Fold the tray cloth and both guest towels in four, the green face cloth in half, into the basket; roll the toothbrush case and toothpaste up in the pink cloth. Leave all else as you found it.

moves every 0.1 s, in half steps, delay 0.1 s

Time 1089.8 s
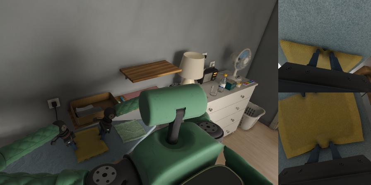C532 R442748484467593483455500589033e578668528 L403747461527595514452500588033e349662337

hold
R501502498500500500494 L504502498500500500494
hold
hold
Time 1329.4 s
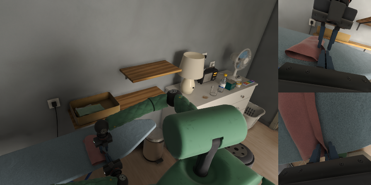C532 R454743449500600500586500550022e569662494 L459743443449500586586496551002e382702342

R497504510
R495502516
R492500519
R491498521
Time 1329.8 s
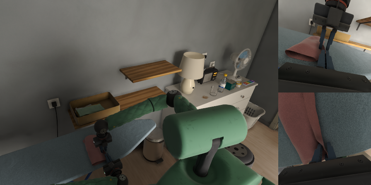C532 R453745452500600500586500550017e569663494 L459743443449500586586496551002e382702342

R490496523
R490496523
R490498523
R490498523500500500497
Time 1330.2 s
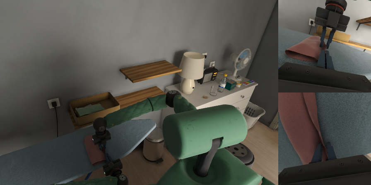C532 R450745457500600500586500550017e568663494 L459744443449500586586496551002e382702342

R490498523
R490498523
R490496523
R490496525
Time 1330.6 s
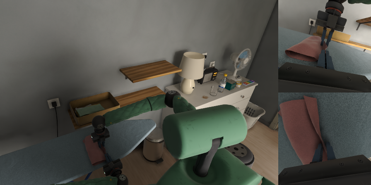C532 R448745462501600500586500550014e567664493 L459744443449500586586496551002e382702342

R491498524
R491498524
R490496523502500501503
R490496523
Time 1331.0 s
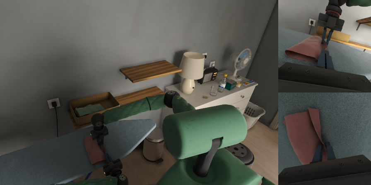C532 R445745467501600500586500550014e566664493 L459744443449500586586496551002e382702342

R491498524
R491498524500500500497
R491498524
R491498521
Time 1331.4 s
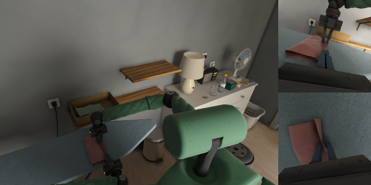C532 R442746473500600500586500550017e565664493 L459744443449500586586496551002e382702342

R490498523
R490496523
R491496524
R493498522
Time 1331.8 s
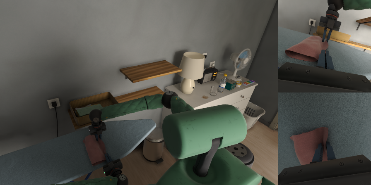C532 R440746478500600500586500550014e563664492 L459744443449500586586496551002e382702342

R491498524500500500503
R491498524
R492496519
R496496512
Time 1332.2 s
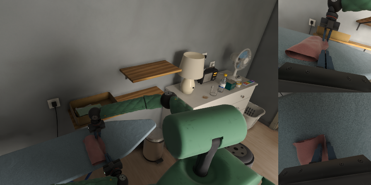C532 R437746484501600500586499550017e561665491 L459744443449500586586496551002e382702342

R499496504
hold
hold
R503500502502500501496
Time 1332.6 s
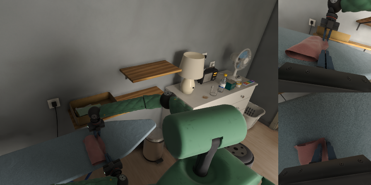C532 R436746485501600500586499550017e560665491 L459743443449500586586496551002e382702342

R505502504500500503483
R506502502
R506500502
hold
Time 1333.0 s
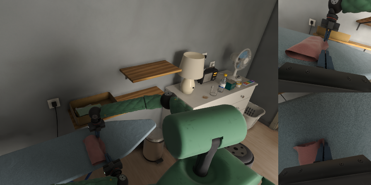C532 R437747486499600500586500551002e561665491 L459744443449500586586496551002e382702342

hold
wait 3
L504496498499500502500
R504496501499500502500 L506496499499500504500
R507494501497500508500 L506494502495500509500
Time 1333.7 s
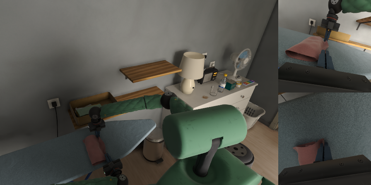C532 R437746486499600500586501550002e562665491 L459743443449500586586498551002e382702343

R509492502494500511500 L508492503490500515500
R509490502493500512500e515512504 L510490503489500520500
R507490501492500514500 L510490503487500523500e501482524
R509490502490500515500 L509492502487500523500e502480527
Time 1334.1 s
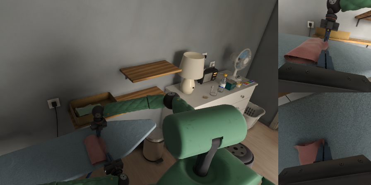C532 R438745486490599495586511550002e568666493 L461742444450500586586514550002e382699347

R509492502490500515500 L509492505488500521500
R509492502492500514500 L509492505488500521500
R509490502492500514500 L510490503487500523500
R509490502492500517500 L510492503487500523500
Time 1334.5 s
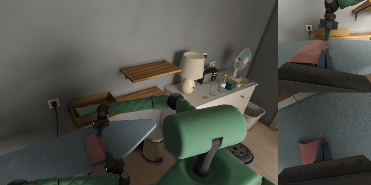C532 R439744487482598489584521549002e574669495 L462741445450500586583529548002e382697350

R510490503492500517500 L512492504487500523500e504500511
R512492504490500515500 L513494506487500523500e506514499
R513492506492500514500 L513496506488500521500e506510505
R513492506492500514500 L515496507488500521500
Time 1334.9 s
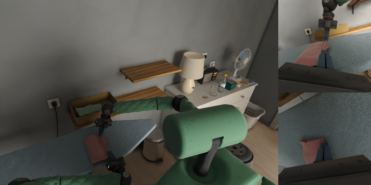C532 R441743488471594483581534547002e582673496 L464740446450500586576547545002e383697352

R515494507490500515500 L517496508487500523500
R515494507490500515500 L517494508487500523500e507506513
R517494508492500517500 L518496507487500523500e507520501
R515494504492500517500 L516496505488500521500e508512506
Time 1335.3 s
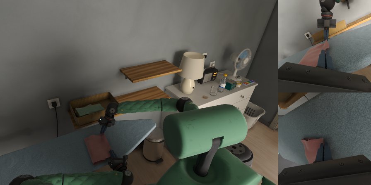C532 R444742490461589477577545545002e590677496 L467740448449500586567563539002e385697356

R515494507492500514500 L515496504488500521500
R515494507492500514500 L515496507487500523500
R515494507492500514500 L515498507488500521500e507506513
R517494508492500514500 L517496508489500520500e508524499
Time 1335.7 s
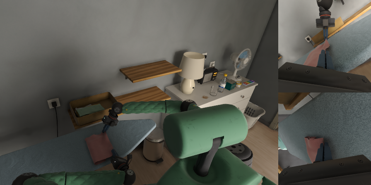C532 R447742492452583472572556542002e598682496 L470739450450500586556576533002e387698359

R516494505493500512500 L516496505489500517500
R518494507495500509500 L516496505492500514500
R518494507497500508500 L517496508493500512500
R518496509497500508500 L517498508494500511500
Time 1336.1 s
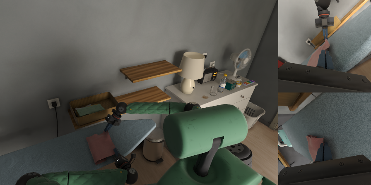C532 R450741493445577468567563539002e605686495 L473739451450500586546584527002e389701361

R518496509498500506500 L517498508495500509500
R517496508498500503500 L517498508497500508500
R516496505 L517498508
R516498505 L516498505
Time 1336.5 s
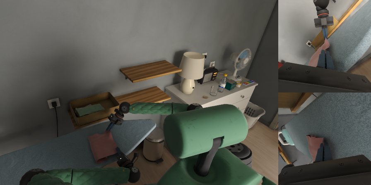C532 R454741496443575466565566538002e611689494 L477740454449500586541588524002e392701367

R515498507 L516496505
R515498507 L515496507
R515496507 L515498507
R513496506 L515498507
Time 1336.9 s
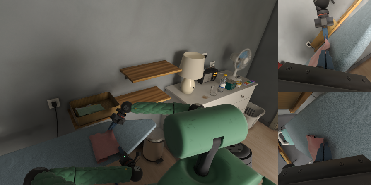C532 R457741498443575466565566537002e613689494 L480739456449500586541588524002e394702369

R512496504 L513498506
R509498502 L509498502
hold
hold
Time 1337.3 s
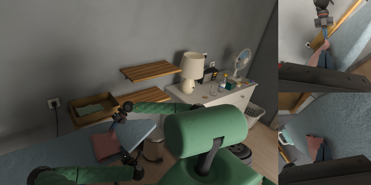C532 R459741499443575466565566537002e615689494 L482739457449500586541588524002e396703372

R500496497
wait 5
R498496496 L498498496
hold
hold
